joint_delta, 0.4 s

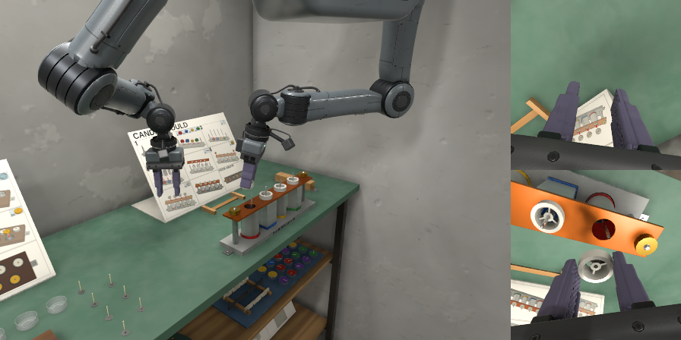R joints 2 12 -76 105 10 -84 18, 187 91 173, 14 14 -98, -74 67 0, 38. L joints 9 42 -38 98 -74 -50 82, 323 272 131, 0 0 -100, 48 88 0, 37. Torso joints 728. Base. Camera -549 508 521, 80 -48 -35, -51 -86 0

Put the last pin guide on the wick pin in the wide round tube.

R507464495463491502493494 L500500500500500501500500 B500500500
